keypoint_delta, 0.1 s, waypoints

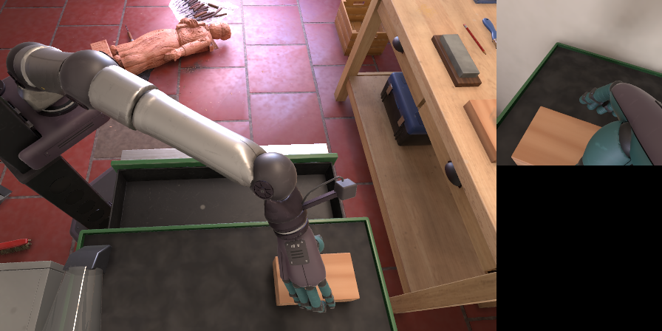R 159 602 107, 45 89 3, 4 2 -100, 96, tips 15 -12 123, 21 106 124, 4 106 125, -12 107 122, -28 104 102. Camera 1672, 3 88 48, 100 -3 0

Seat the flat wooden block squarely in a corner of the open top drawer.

R500503495501499502501500502t500501500i500500500m500500500r500500500l500501500
